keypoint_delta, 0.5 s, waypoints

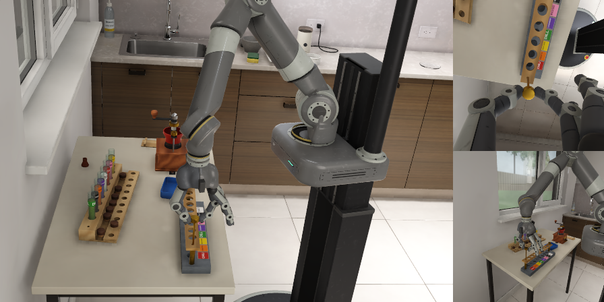R -11 872 1296, 1 100 3, 97 -2 25, 18, tips 0 -22 176, 30 95 176, 0 20 178, -30 94 176. Base. Camera 1059, 4 45 89, 100 -9 0

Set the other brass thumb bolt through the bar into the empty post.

R500512500514499504485499496t500514495i500500500m500479491r500500500 B500500500
